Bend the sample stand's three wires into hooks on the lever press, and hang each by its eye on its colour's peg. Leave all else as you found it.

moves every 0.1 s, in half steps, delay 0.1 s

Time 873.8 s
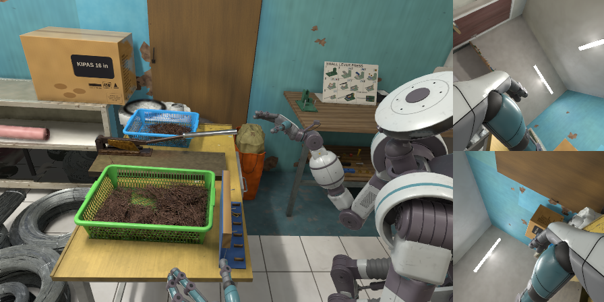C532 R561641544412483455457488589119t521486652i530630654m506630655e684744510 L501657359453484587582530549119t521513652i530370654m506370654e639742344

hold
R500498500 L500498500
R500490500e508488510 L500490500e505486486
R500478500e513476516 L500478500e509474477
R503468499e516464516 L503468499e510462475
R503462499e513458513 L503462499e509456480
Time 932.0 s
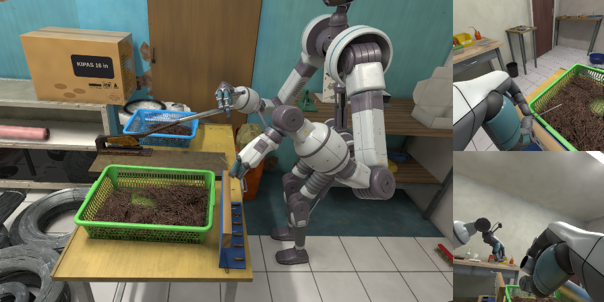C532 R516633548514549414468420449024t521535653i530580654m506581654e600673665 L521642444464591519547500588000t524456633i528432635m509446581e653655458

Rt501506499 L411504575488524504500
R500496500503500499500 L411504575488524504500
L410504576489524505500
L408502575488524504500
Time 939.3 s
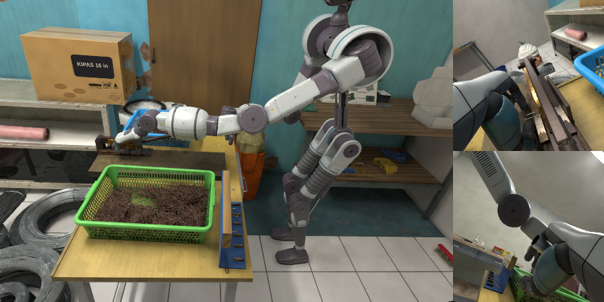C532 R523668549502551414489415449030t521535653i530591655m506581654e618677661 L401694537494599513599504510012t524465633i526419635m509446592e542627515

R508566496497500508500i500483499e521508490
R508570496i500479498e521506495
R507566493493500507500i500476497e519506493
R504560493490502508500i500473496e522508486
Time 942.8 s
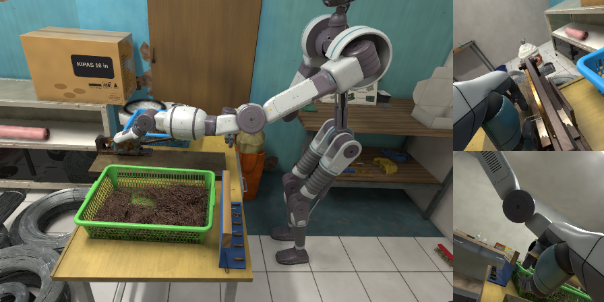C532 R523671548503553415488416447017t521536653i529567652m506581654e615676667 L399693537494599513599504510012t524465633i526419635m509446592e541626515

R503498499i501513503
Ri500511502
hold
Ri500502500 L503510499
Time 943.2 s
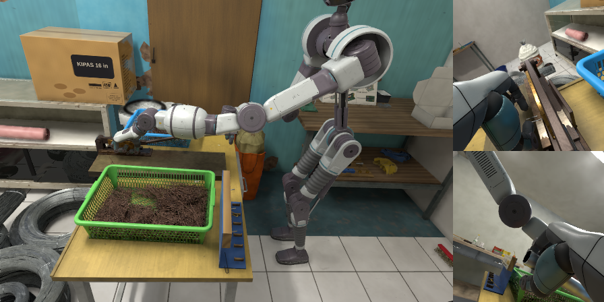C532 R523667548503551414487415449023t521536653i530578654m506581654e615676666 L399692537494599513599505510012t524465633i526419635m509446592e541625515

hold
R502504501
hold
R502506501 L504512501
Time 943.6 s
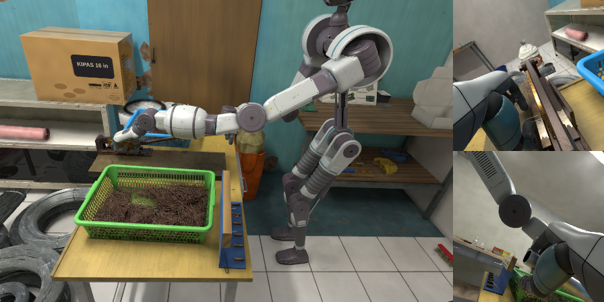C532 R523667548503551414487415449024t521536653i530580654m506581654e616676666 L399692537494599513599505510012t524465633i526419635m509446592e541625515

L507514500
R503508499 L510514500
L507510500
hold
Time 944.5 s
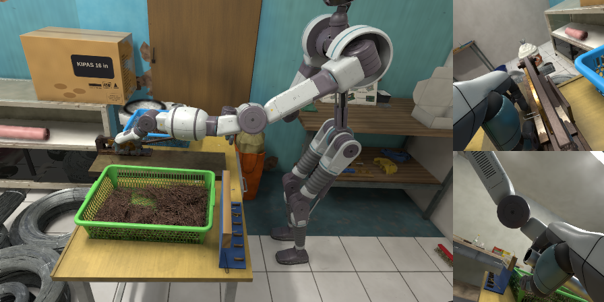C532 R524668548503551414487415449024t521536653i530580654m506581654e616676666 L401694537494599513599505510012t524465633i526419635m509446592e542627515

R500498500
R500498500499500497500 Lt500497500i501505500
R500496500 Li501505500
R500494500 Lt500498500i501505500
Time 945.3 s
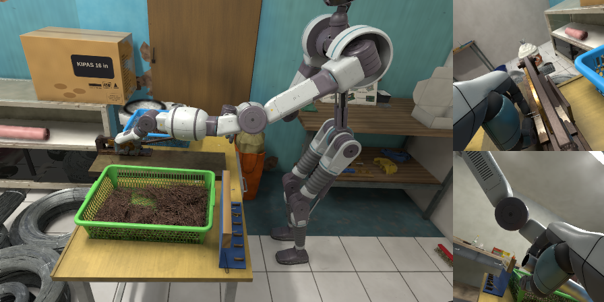C532 R523665548504550414485415450024t521535653i530580654m506581654e615676666 L401694537494599513599505510000t524458633i527429636m509446592e542627515

R490438500500500490500e473492511 Lt500500499i500502499
R486422500501500488500t501505499e462488513 Lt501499499i501505499m500500498
R480408501501500484500e450484517 Li501506499m500501496
R476402500502500482500t501506499e438478521 Lt501497499
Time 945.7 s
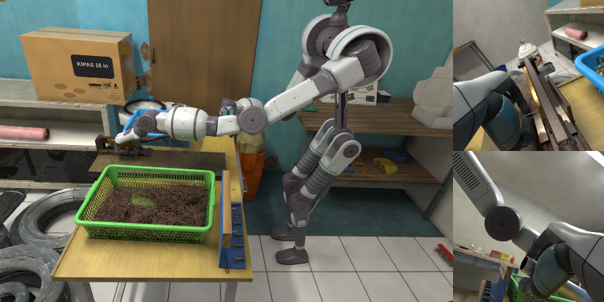C532 R522654548508549413479416450028t521531654i530580654m506581654e610675668 L401694537494599513599504510000t524456633i527430635m509446592e542627515

R471400500502500482500t501507499e432474519 Lm500500496
R470402501502500482500e428472517 Lt500496499m500500496
R468410500502500482500t500507498e432472512 L500500500i500503499m500500496
R471424500501498484500t500507498 L500494500m500500496
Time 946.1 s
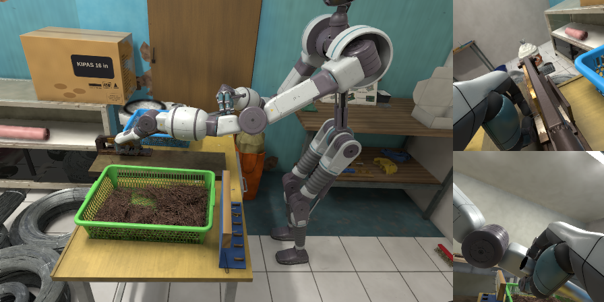C532 R517635548514549414469419449027t522533654i530580654m506581654e598670671 L401694537494599513599505510000t525456633i528432635m509446587e542627515

R476440500501498488500t500506499 L500488500t500497499m500500497
R482456502500500493500 L501486498
R489474502501500496500t499505500 L502490489i501503498m500499498
R492486502 L502494475
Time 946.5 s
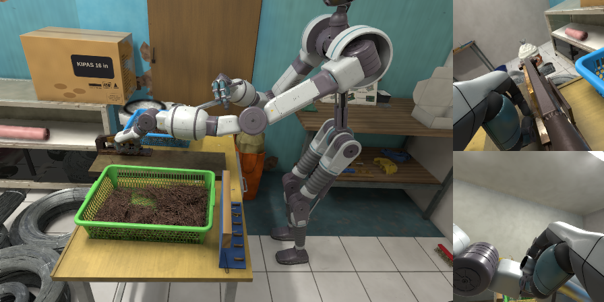C532 R512622548518547414462423449024t522535653i530580654m506581654e588666672 L401692537494599513599504510000t524455633i527432636m509446583e542627514

L504498459
R497498501503500499500 L503498449e505494467
L504490445
L503484446
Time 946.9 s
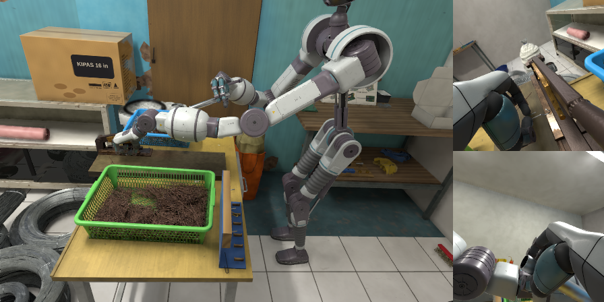C532 R512620548519547414461423449024t522536653i530580654m506581654e587665673 L401691530494599513599504510000t524455633i528432635m509445581e543627509

L503484456
L502488465
L501492481
hold
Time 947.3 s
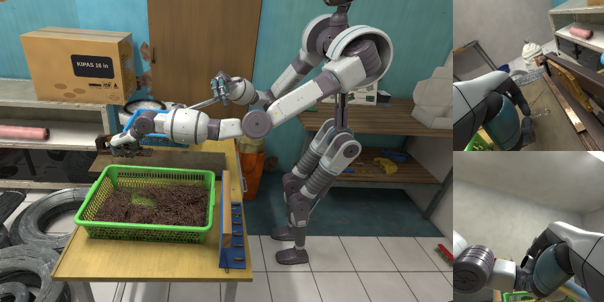C532 R512620548519547414461423449024t521536653i530580654m506581654e587665673 L402688521494599513599505510000t524455633i528432635m509445581e544626504

Rt499504499
hold
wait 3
Rt500504499 L497498501
L497494501
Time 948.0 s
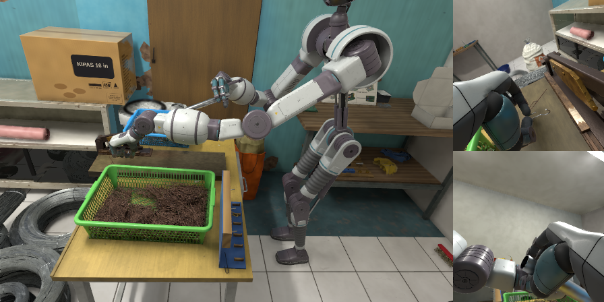C532 R512620548519547414461423449024t521536653i530580654m506581654e587665673 L402687520494599513599505510000t524455633i528432635m509445581e544626503

L497494501
hold
hold
L504498498
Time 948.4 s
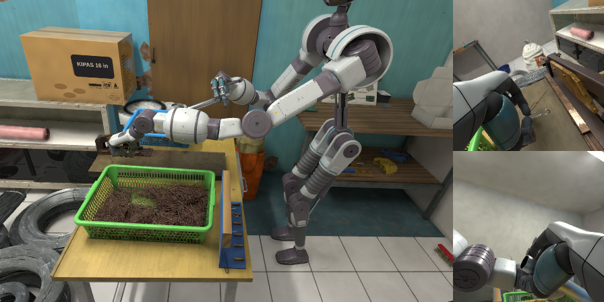C532 R512620548519547414461423449024t521536653i530580654m506581654e587665673 L401686520494599513599504510000t524455633i528432635m509445581e544625503

L518484491503502502500
L537468481508504503500
L555450472514506505500
Rt499503500 L568434467518508505500
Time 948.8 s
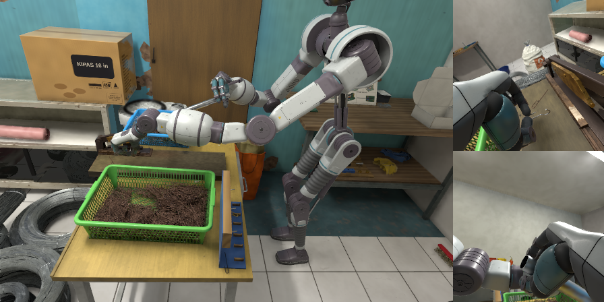C532 R512620548519547414461423449024t522536653i530580654m506581654e587665673 L406682518493598516599506508000t524455633i528432635m509445581e548629498

L577428461521508505500
L581424458522510503500
L582426457519510503500
Rt500505499 L584428455518510505500
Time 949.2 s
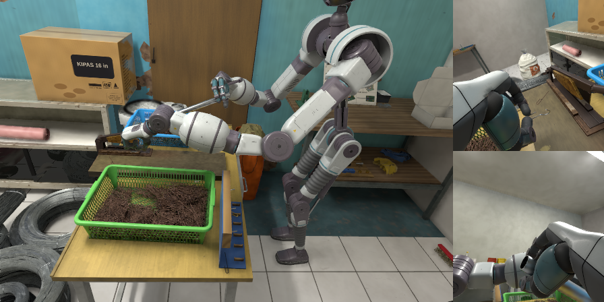C532 R512620548519547414461423449026t521534654i530580654m506581654e587665673 L421667510490595529600509503000t524455633i528432635m509445581e563637482

L586436452514510507500
L588440446509512508500
Rt500505499 L588446441503514509500
R499502502 L589452437498514513500
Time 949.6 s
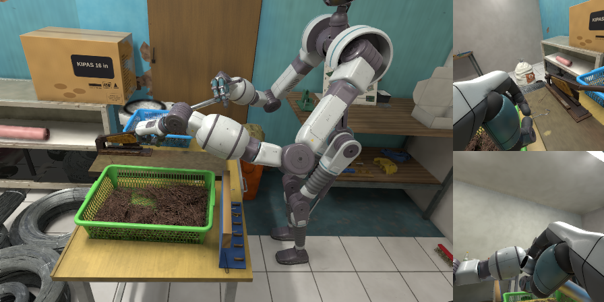C532 R512620548519547414461423449025t521535653i530580654m506581654e587665673 L438654500486592536599516497000t524455633i528432635m509445581e578640467

R504512501501500503500t500505499 L589460432493516514500
R509526501501500506500 L592468429486516517500
R516538501502498508500 L589474425480516518500
R518544502502498508500 L590482424478516519500
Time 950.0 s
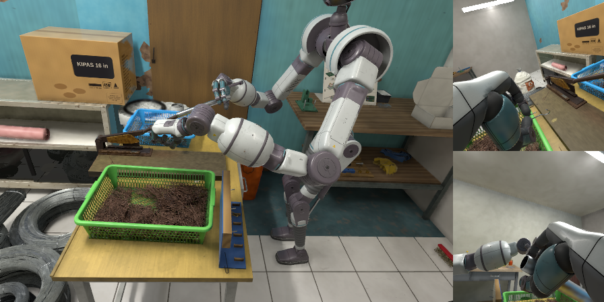C532 R513624548517547414462422450024t521535653i530580654m506581654e589666673 L456646487479593530595526486000t524455633i528432635m509445581e596639453

R516544501502498508500 L588484420477518520500
R512538501503500507500 L588488420474518521500
R506520502 L588488420473516523500
R502508501 L589488422473516523500
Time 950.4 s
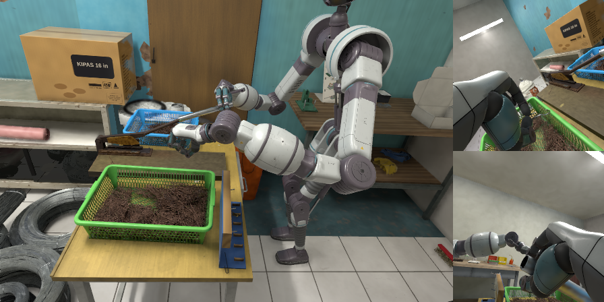C532 R516632548515548414466420450024t521535653i530580654m506581654e595669673 L473643470467593516588536470000t524455633i528432635m509445581e618634439

R500500500502498501500 L586490423474516521500
L584490422474516521500
L584492422474516521500e607484493
L587490421474516521500e603504509
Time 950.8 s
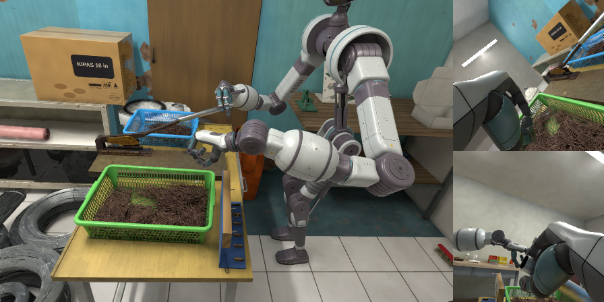C532 R516632548515548414467420450024t521535653i530580654m506581654e596669672 L490641454454589503578542453000t524455633i528432635m509445581e642626431

L588490420473516523500
L588492417473516523500
L587492419473516523500
L587494419471516521500
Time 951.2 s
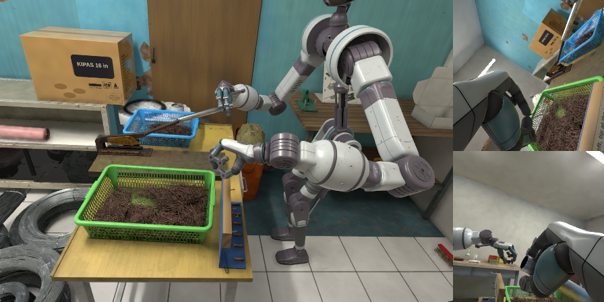C532 R516632548515548414467420450024t521535653i530580654m506581654e596669672 L507638438440579493564543437000t524455633i528432635m509445581e661629435

L587504421471516521500
L589514425472518520500
L589532432473522518500
L586544440473524518500
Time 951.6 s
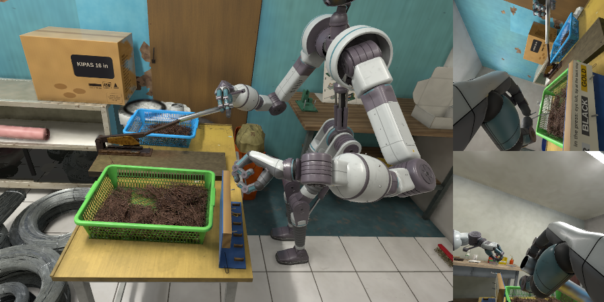C532 R516632548515548414467420450024t521535653i530580654m506581654e596669672 L525638423427567486549538422000t524455633i528432635m509445581e674637445

L576558448473526515500
L566566456473526515500
L539574464473524515500
Rt501504499 L508582474473522518500
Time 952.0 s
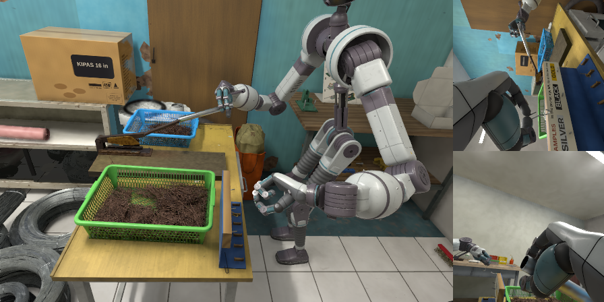C532 R516632548515548414467420450024t521535653i530580654m506581654e596669672 L539649413417555489530526408000t524455633i528432635m509445581e679644454

L472584484475520519500e456526509
L453580495477518516500
L452562499482512512500
Rt500504500 L464544500486508510500
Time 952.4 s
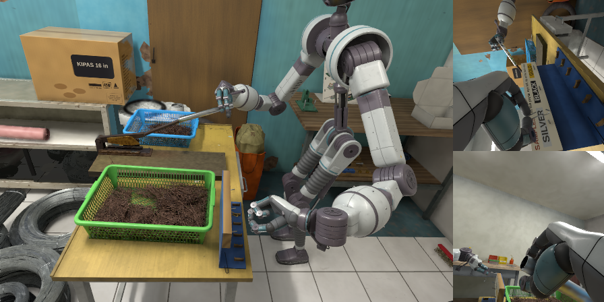C532 R516632548515548414467420449025t522535653i530580654m506581654e596669672 L533665410409542492514513402000t524455633i528432635m509445581e671650457

L481526499
L493510500496502502500
Lt501498499m500499499
hold
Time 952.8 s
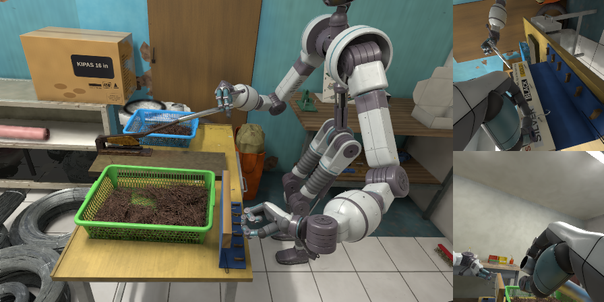C532 R516632548515548414467420450026t522534654i530580654m506581654e596669673 L529669410408537493511508401000t524455633i528432635m509445581e665652457

hold
L491496496504506498500
Rt500506499 L478492493507510497500
Rt500506499 L471496493506510499500
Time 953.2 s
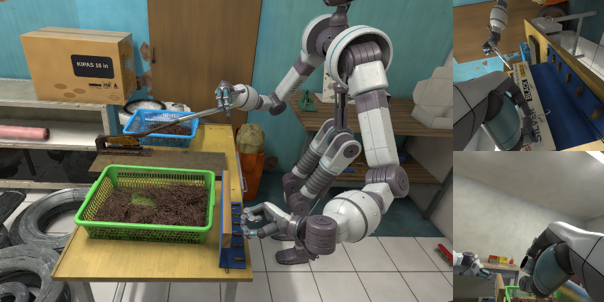C532 R516632548515548414467420450025t521535654i530580654m506581654e596669672 L528668410408538496508510401000t525456633i528432635m509444580e664652457

L473506496
L478506500
L482504502
L488504504
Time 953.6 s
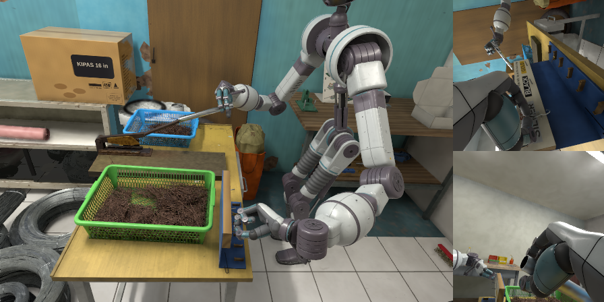C532 R516632548515548414467420450025t521535653i530580654m506581654e596669673 L523669409408538500505512401000t525456633i528432635m509444580e657650453

L494506505
L499506504
Rt500506498 L503508502
L506512499
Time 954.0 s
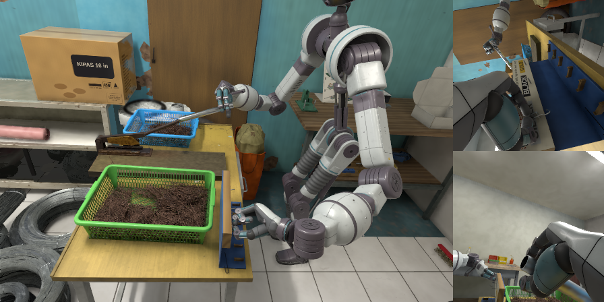C532 R516632548515548414467420450025t521535653i530580654m506581654e596669673 L522670410408539500505511401000t525456633i528432635m509444580e656651454

L506514499
L506512499
Rt499504499 L504510501
Rt499503500
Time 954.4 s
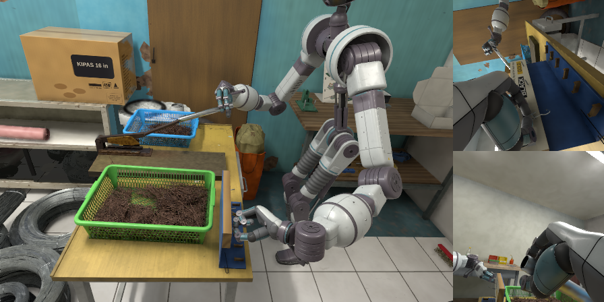C532 R516632548515548414467420450023t522537652i530580654m506581654e596669672 L523673410408538499505511401000t525456633i528432635m509444580e657651454

hold
Rt500503500
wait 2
Lt501499499i500502499
Lt499500500i500501500
Lt500501500i500499500
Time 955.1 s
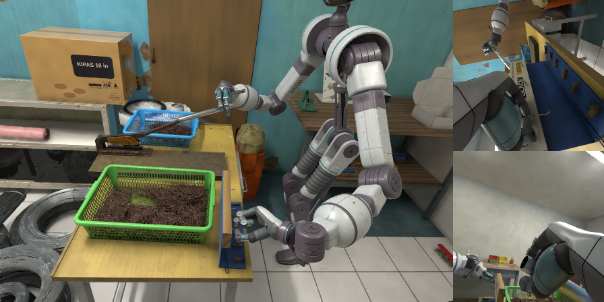C532 R516632548515548414467420450025t521535653i530580654m506581654e596669672 L523673410408539499505511401000t525456633i528433635m509444580e657652455

hold
Lt500502500i500498500
Lt500503500i499495500m500501503
Lt500506500i499492500m500501507
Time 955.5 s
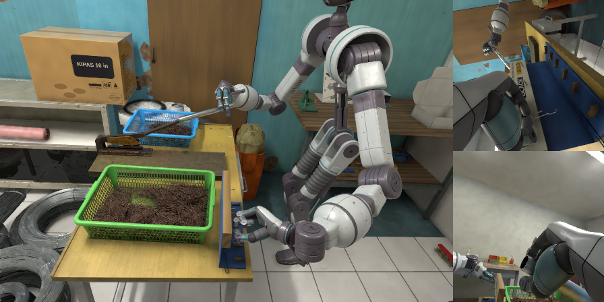C532 R516632548515548414467420450025t521535653i530580654m506581654e596669672 L523673410408539499505511401000t524457633i528431635m509444580e657652455

Lt500507500i499491500m500501509
Lt500504500m500500507
Lt500501500m500500505
Rt501505499 Li499499500
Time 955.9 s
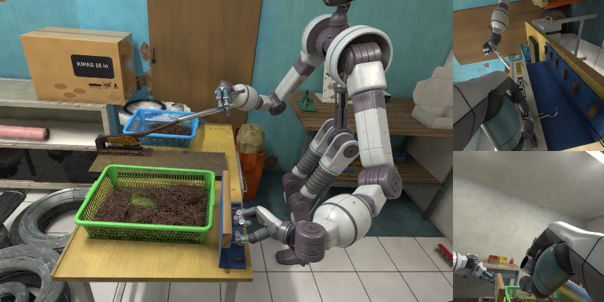C532 R516632548515548414467420450025t521535653i530580654m506581654e596669672 L523673410408539499505511401009t524464633i527422635m509446589e657652455

Rt501505500 Lm500500502
L510496500
L526488501e529494500
Rt500506499 L543482500
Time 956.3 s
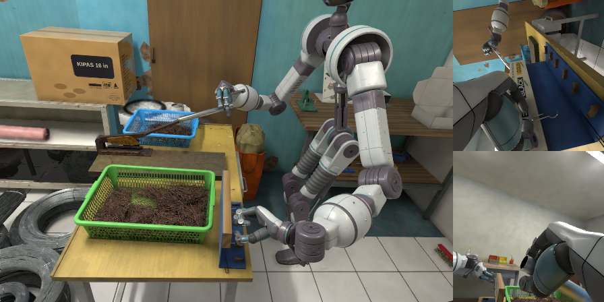C532 R516632548515548414467420450025t522535654i530580654m506581654e596669672 L524673410408539499505511401009t524463633i526421635m509446592e657652455

L552478502501498498500
L552482506508492496500
L544490513514484493500
L535500519521478487500
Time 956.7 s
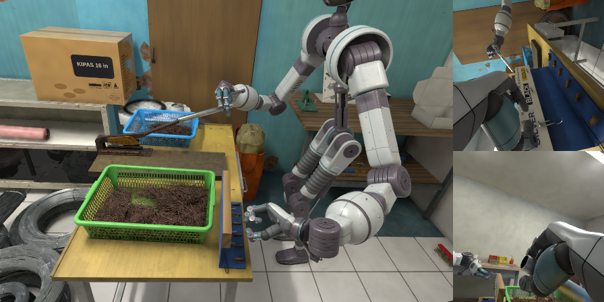C532 R516632548515548414467420450024t521535654i530580654m506581654e596669672 L533669411408540498508513401009t524463633i526421635m509446592e667651456

L529506522525476485500
L524506521526474486500
L524510521526474486500e548504533
L526508522526472484500
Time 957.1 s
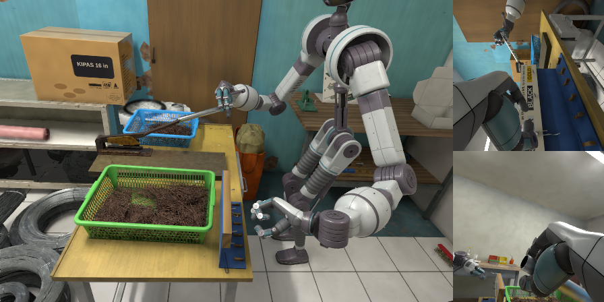C532 R516632548515548414467420450024t522536654i530580654m506581654e596669672 L540670414414550490526527407009t524463633i526421635m509446592e677653463

L526508522526472484500
L524508521525474485500
Rt500505498 L521508522526474486500
L523508523526474486500
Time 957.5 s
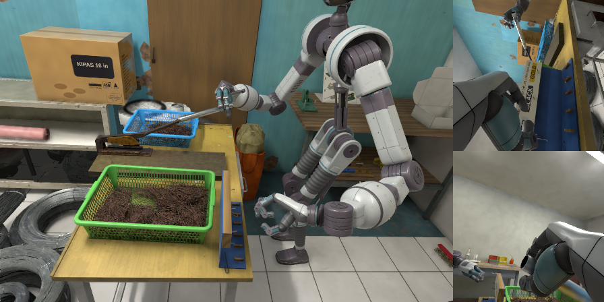C532 R516632548515548414467420450024t521536654i530580654m506581654e596669672 L545672418423562484547538420009t524463633i526421635m509446592e687653469

L523508523526472486500
Rt500504499 L522508525526472486500
L521506526527472485500
Rt500503500 L521506526527474485500
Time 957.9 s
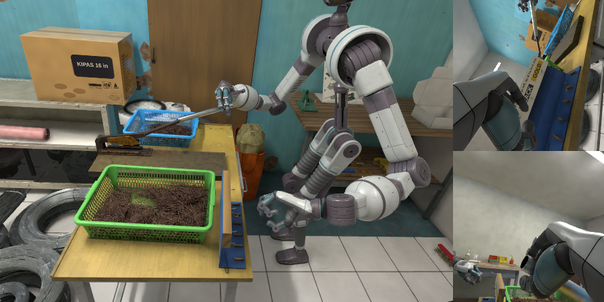C532 R516632548515548414467420450023t522536652i530580654m506581654e596669672 L550675423433572483565546439009t524463633i526421635m509446592e695651474

L521508526526474486500
L521508526526472486500e540476508
Rt500504500 L520506528528472487500e539476507
L520504528528472487500
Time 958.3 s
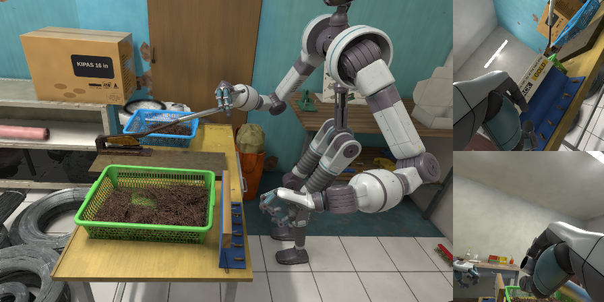C532 R516632548515548414467420450025t521535653i530580654m506581654e596669672 L555677428444582486579547462009t524463633i526421635m509446592e704646475

L519508530528474487500
L517506528527472489500
L517508528527472489500
L519506530528472487500
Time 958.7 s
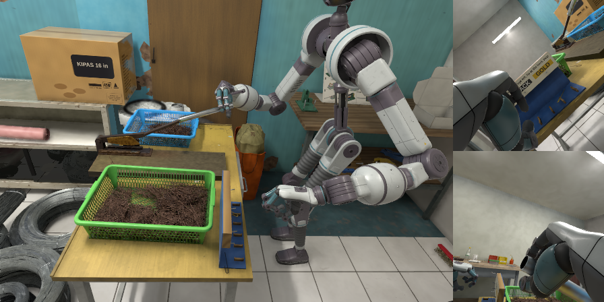C532 R516632548515548414467420450026t521534654i530580654m506581654e596669672 L559678434454588493588545487009t524463633i526421635m509446592e710643478

Rt500506499 L518506531528472487500
L516506530526472486500
L516508530526472486500
L517506528528472487500
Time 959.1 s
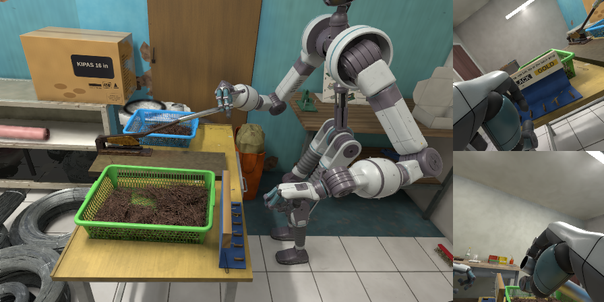C532 R516632548515548414467420450025t521534654i530580654m506581654e596669672 L563680441463593502592537513009t524463633i526421635m509446592e711648486

L519508530528472487500
L517508528528472487500
Rt500506498 L514508529526474486500e481532550
L506510526526472486500e471536546
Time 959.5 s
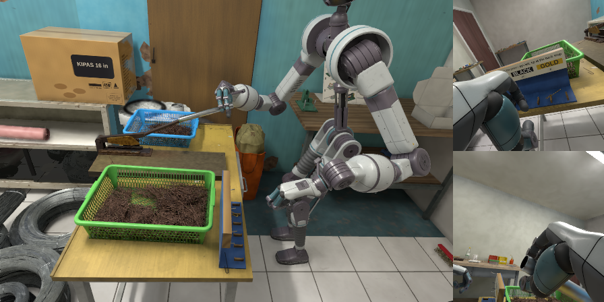C532 R516632548515548414467420450025t521535654i530580654m506581654e596669672 L567682447469594513590524538009t524463633i526421635m509446592e709654497

L490514525523470487500e463534530
Rt500505499 L471522521521470483500e460526495
L448524516517468482500e437532482
Rt500504500 L426530510513468480500e402550487
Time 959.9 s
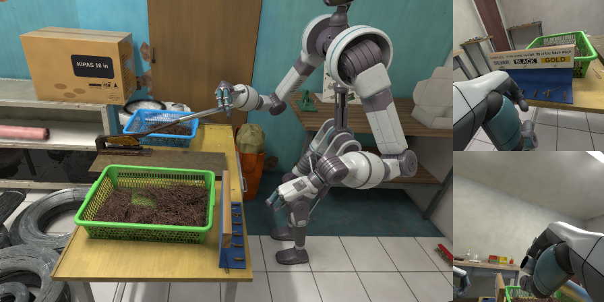C532 R516632548515548414467420450023t521536652i530580654m506581654e596669672 L566685453474594524581507558009t524463633i526421635m509446592e702660503

L406534506510468478500e369562498
L396534504507470478500e357556497
L400532502503472481500e362544496
L417530502504476483500
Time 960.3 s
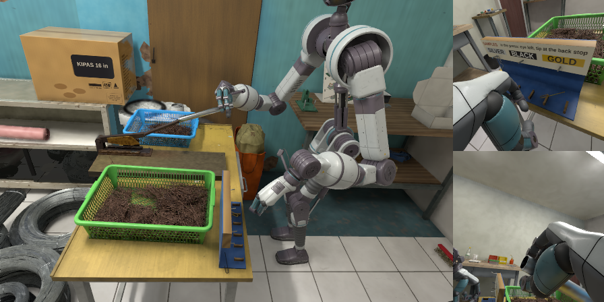C532 R516632548515548414467420450024t521536653i530580654m506581654e596669672 L549691455482594527566491575009t524463633i526421635m509446592e679671501

L437522501503482488500
Rt500504499 L458510501500488493500
L480504501
L496502499
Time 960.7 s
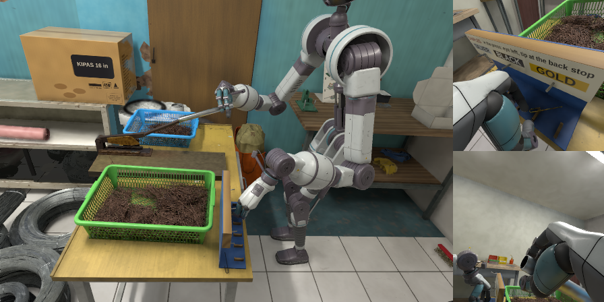C532 R516632548515548414467420450024t522536653i530580654m506581654e596669673 L536696455487595528554483583009t524463633i526421635m509446592e660676501

L503500499500500500500
Rt500504500
hold
L498502499
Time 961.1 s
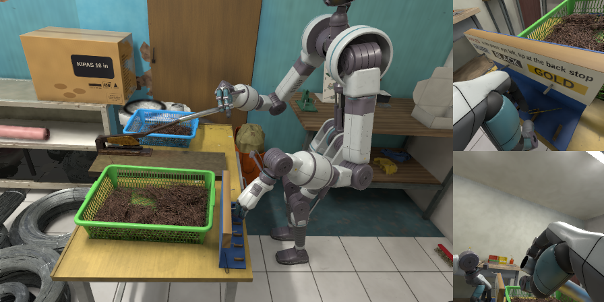C532 R516632548515548414467420450025t521535653i530580654m506581654e596669672 L535696455487595527553483583009t524463633i526421635m509446592e659676501

L487512494
L478520490
L478522490
L483518493
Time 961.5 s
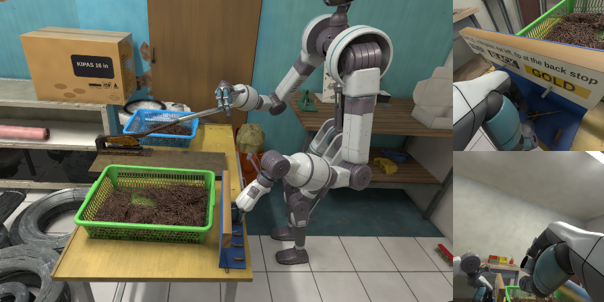C532 R516632548515548414467420450025t521535654i530580654m506581654e596669672 L532699454487595528553483583009t524463633i526421635m509446592e657676501

L492516497
L497512498
Rt500506498 L501508498
Li500499500
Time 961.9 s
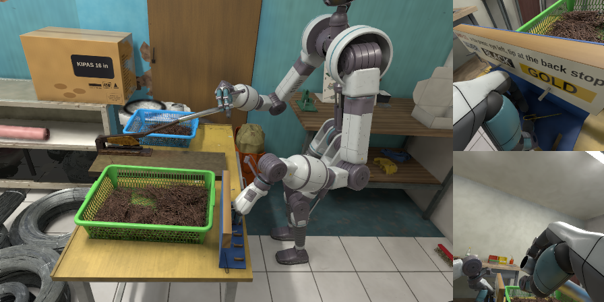C532 R516632548515548414467420450025t521535654i530580654m506581654e596669672 L530702453487595527553484583009t524463633i526422635m509446592e656676501

hold
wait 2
Rt499504500 L501502498498504503500i499498501
L500502500494506505500
Rt499503500 L500502500496506507500i499498501
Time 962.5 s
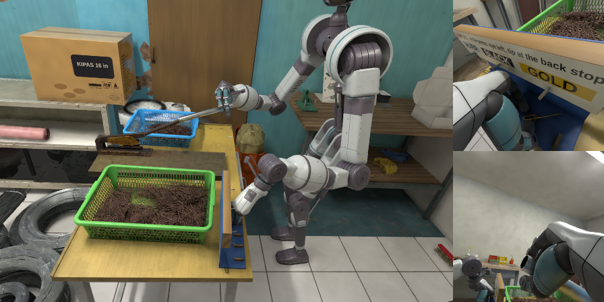C532 R516632548515548414467420450024t522536653i530580654m506581654e596669672 L530702453486595527554485583009t524463633i526421635m509446592e657676501

hold
Li500501500
hold
Rt500505499
